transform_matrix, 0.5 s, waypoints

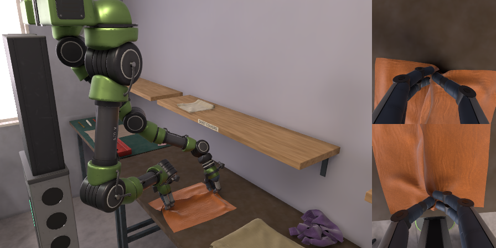R 345 -40 827, 21 0 -98, 0 -100 0, 0, tips 0 -7 143, 12 6 146, -12 9 145. L 617 -40 808, 23 5 -97, 1 -100 -5, 0, tips 0 5 143, 12 -8 146, -12 -12 145. Base. Camera -208 -1018 1607, 52 79 -33, 83 -55 0
right matrix: 0.979 -0.002 0.205 0.345 -0.002 -1.000 -0.002 -0.040 0.205 0.001 -0.979 0.827; gripper: 0.000; thumb: 0.000 -0.007 0.143; index: 0.012 0.006 0.146; middle: -0.012 0.009 0.145
left matrix: 0.974 0.007 0.226 0.617 -0.005 -0.999 0.052 -0.040 0.226 -0.052 -0.973 0.808; gripper: 0.000; thumb: 0.000 0.005 0.143; index: 0.012 -0.008 0.146; middle: -0.012 -0.012 0.145
base: 0.000 0.000 0.000

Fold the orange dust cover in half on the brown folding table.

right matrix: 0.979 -0.002 0.206 0.345 -0.002 -1.000 -0.002 -0.040 0.206 0.002 -0.979 0.826; thumb: 0.000 -0.005 0.143; index: 0.012 0.004 0.145; middle: -0.012 0.008 0.145
left matrix: 0.973 0.007 0.230 0.617 -0.005 -0.999 0.053 -0.040 0.230 -0.052 -0.972 0.826; thumb: 0.000 0.003 0.143; index: 0.012 -0.003 0.145; middle: -0.012 -0.011 0.145
base: -0.001 0.000 0.000
